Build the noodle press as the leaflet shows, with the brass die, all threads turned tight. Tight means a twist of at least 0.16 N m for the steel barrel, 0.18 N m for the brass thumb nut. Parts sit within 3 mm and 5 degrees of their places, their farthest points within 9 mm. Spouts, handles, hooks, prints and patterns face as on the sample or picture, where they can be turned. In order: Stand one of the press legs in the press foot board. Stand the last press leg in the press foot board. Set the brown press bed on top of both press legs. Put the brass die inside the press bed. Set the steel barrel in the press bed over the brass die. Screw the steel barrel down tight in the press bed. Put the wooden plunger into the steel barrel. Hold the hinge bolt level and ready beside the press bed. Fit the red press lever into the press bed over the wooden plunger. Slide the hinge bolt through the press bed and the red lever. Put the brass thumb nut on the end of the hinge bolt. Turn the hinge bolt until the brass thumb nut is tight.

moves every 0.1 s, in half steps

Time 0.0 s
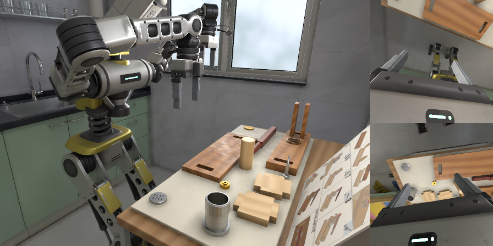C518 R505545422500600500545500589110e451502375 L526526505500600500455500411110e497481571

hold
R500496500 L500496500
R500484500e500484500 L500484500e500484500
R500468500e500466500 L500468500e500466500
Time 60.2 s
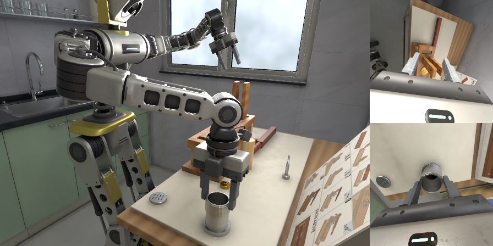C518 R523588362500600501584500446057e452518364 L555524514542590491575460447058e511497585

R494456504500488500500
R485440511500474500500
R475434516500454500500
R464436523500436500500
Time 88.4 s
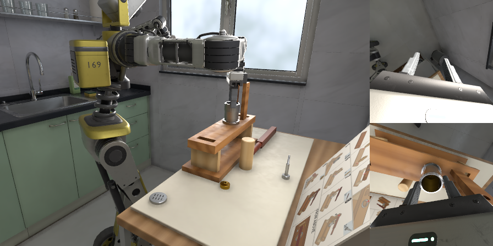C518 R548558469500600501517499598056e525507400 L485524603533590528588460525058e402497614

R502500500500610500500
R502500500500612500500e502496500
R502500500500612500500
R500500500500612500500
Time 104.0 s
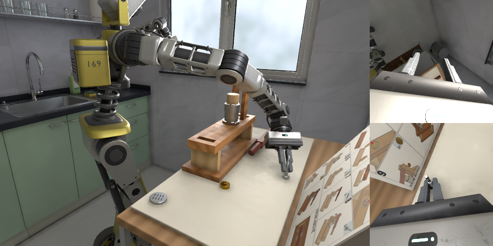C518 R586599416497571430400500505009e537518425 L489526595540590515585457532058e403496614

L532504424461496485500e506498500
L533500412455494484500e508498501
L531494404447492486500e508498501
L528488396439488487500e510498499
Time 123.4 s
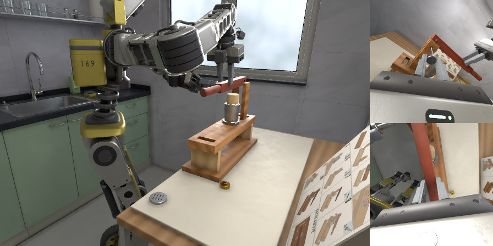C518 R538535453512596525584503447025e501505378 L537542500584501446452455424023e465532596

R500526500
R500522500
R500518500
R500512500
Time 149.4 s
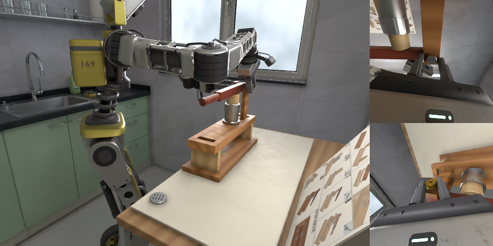C518 R569544481528587541454550427029e519513398 L553541489584500446554489584038e482519583

L500500502409500557500
L500500502409498557500
L500500500409498557500
L500502498409500557500
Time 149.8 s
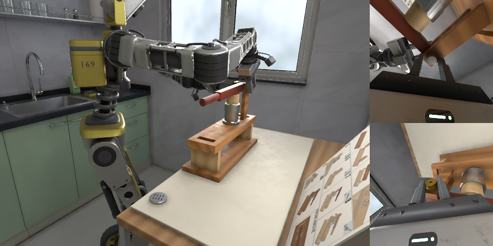C518 R569544481528587541454550427029e519514398 L553541490584501446541565564038e476534584

L500502500409500557500
L500500500409500557500e469562484
L498500500409498555500
L498500500409498557500
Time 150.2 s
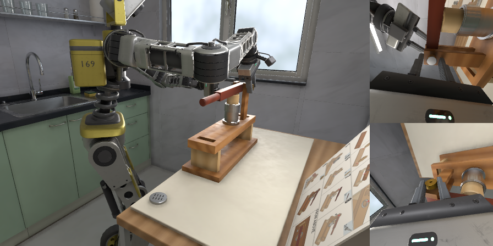C518 R569544481528587541454550427029e519513398 L553542490584500446502600504038e469548581

L498500498409500557500
L500500498409500557500
L500500498409500557500
L500500500411500555500
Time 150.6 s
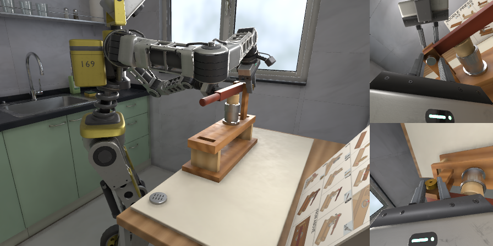C518 R569544481528587541454550427029e519513398 L553542490584500446462572441038e463560573

L498500498411500555500
L498500498409500557500e473538456
L500500500409500557500
L500498500411498557500
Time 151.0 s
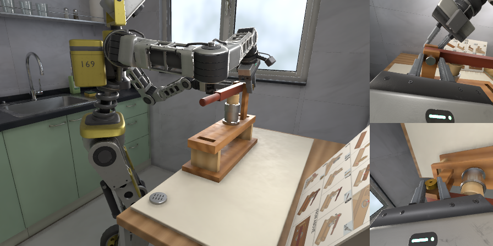C518 R569544481528587541454550427029e519514398 L553542490584500446446498416038e456569564

L500498500411498557500
L500500500416500554500
L500500500435500541500
L500500498458500527500
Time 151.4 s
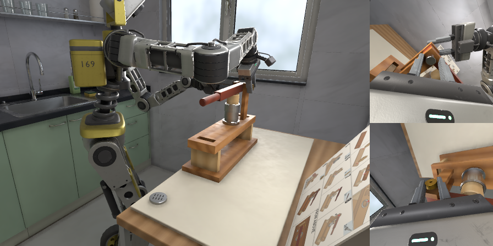C518 R569544481528587541454550427029e519514398 L553542489584500446458437435038e451574551

L500498498479500512500
L500500500494500504462
hold
hold
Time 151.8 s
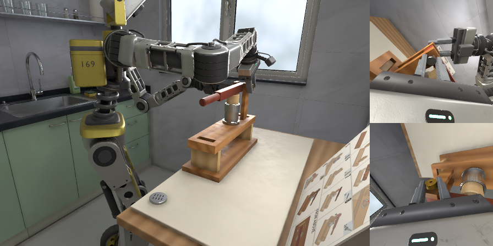C518 R569544481528587541454550426029e519514398 L553542490584500446461432439023e450575549

hold
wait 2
L498496498515500489500
L498498498534500477500
L498498498559500462500
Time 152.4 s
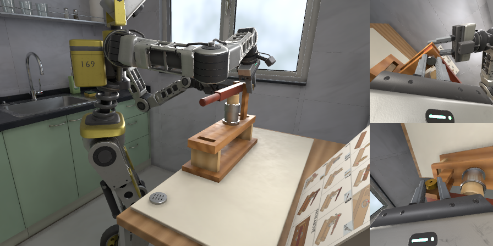C518 R569544481528587541454550426029e519514398 L553542490584500446456443431023e451574551

L498498498578502450500
L498498498589502443500
L498498498593502441500
L498498498593502441500
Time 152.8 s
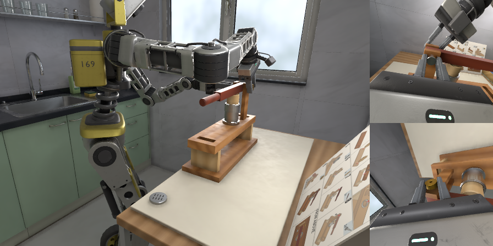C518 R569544481528587541454550427029e519514398 L553542490584500446447514416023e456569563

L498498498593502441500
L498498498593502441500
L498498498593504441500
L498498498591504443500
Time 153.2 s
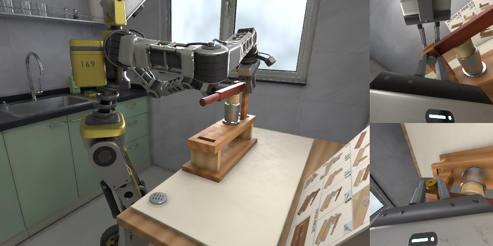C518 R569544481528587541454550427029e519514398 L553542490584500446469582452023e463560574

R500498500 L498500498591502443500
L498500498593502443500
L498500500593502443500e536432533
L498500500593502443500
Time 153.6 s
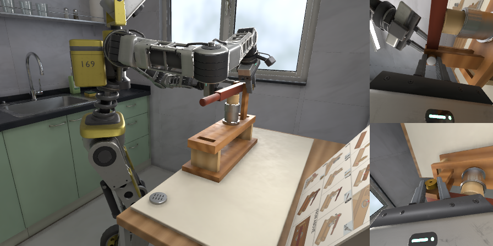C518 R569544481528587542454550427029e519514398 L553542490584501446510598517023e470547581

R500498500 L498500500593502441500
L498500500591502443500
L500500500591502443500
R500498500 L500500500591502443500
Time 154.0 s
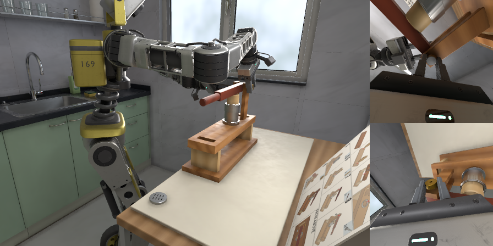C518 R569544481528587541454550427029e519513398 L553542489584501446545552573023e477533584

L500500500591502443500e530424496
L500500500591502443500
L500498500591502443500
L500498500591500443500
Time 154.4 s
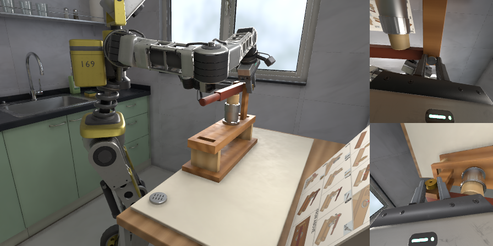C518 R569544481528587541454550427029e519513398 L553542489585500447551473581023e483517582

L500498500591500443500
L500498500591502443500e521424467
L500498502586502446500
L500498502567500459500
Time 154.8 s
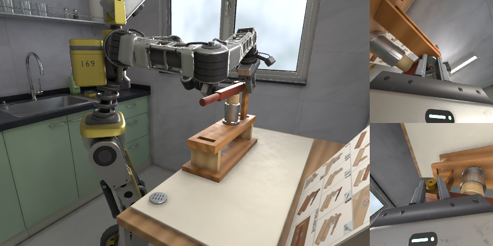C518 R569544481528587542453550427029e519513398 L553542489585500447525412541023e488502576

L500498502544500473500
L500498502521500488500
L500498502506500496515
hold
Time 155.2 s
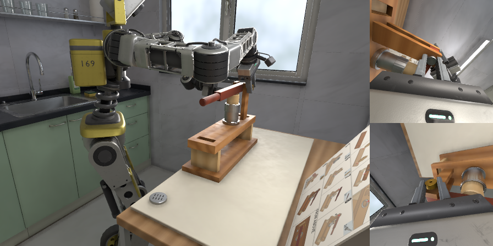C518 R569544481528587542454550427028e519513398 L553542489585500447513403521030e488497573

hold
hold
L500502498498500502500
L500500500485500509500
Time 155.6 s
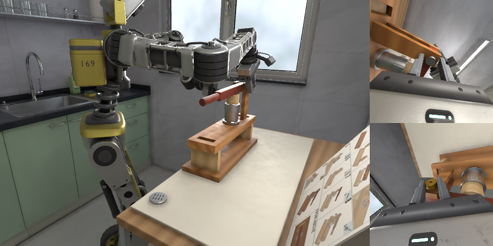C518 R569544481528587541454550427028e519513398 L553542489585500447514404523038e488497573

L500500500466500521500
L498500500441500538500
L498502498422500550500
L500502500411500555500e481566533
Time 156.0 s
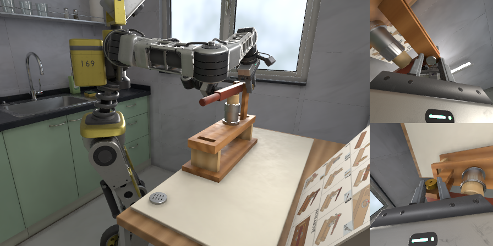C518 R569544481528587541454550427028e519513398 L553542489585501447540434563038e486506579

L500500500409500555500
L498500500409500555500
L498500500409500557500
L500500500409500557500
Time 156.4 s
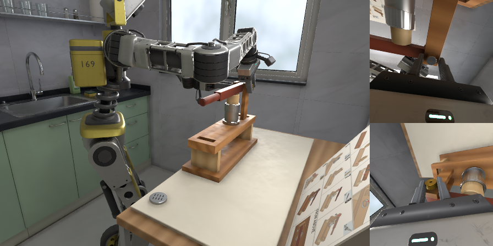C518 R569544481528587541454550427028e519513398 L553542489584501446553509584038e481522584

L500500500409500557500e474568504
L500500500409498557500
L498500498409498557500
L498500500407500557500
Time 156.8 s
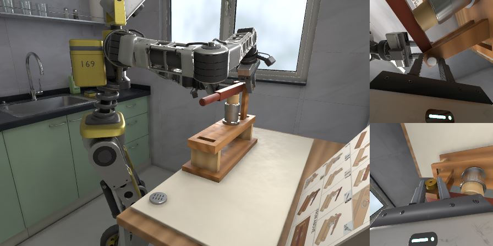C518 R569544481528587541454550427028e519513398 L553542489584501446532579552038e475537584

L500500500407500555500
L500500500409498555500
L500498498411500557500e474552478
L498498498409500557500
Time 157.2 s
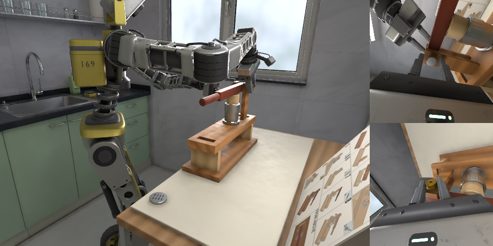C518 R569544481528587541454550427028e519513398 L553541489584501445491599487038e468551579

L500500500409500557500
L500500500409500557500
L500500500411498557500
L498500498411500557500
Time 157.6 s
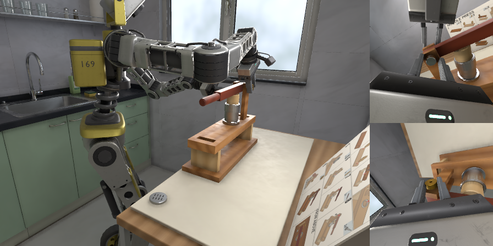C518 R569544481528587541454550427028e519513398 L553542489584500446455556431038e461562571

L498498500409500555500
L500498500409498557500
L500500500411498557500
L500500500411500555500e474528446
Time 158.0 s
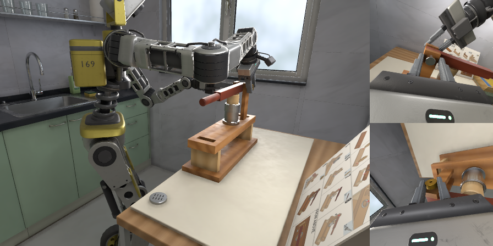C518 R569544481528587541454550427028e519513398 L553542490584500446447478418038e455571560

L500500500416500554500
L500500500435500541500
L500500498456500527500
L500500500479500514500
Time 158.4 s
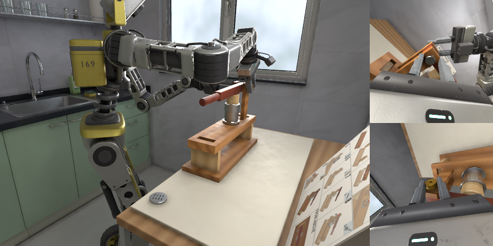C518 R569544481528587541454550427028e519514398 L553542489584499446460432438038e450575550

L500500500494500504462
hold
L500500500
hold
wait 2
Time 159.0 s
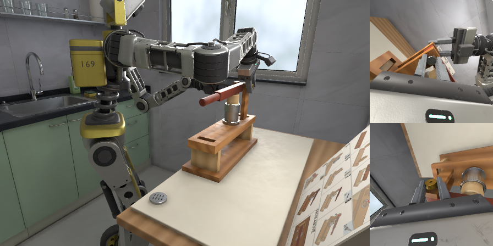C518 R569544481528587541454550427028e519514398 L553542490584499446460432439023e450575549

L498496498517500489500
L498496498534500479500
L498498498557500462500
R498498500 L498498498578502448500
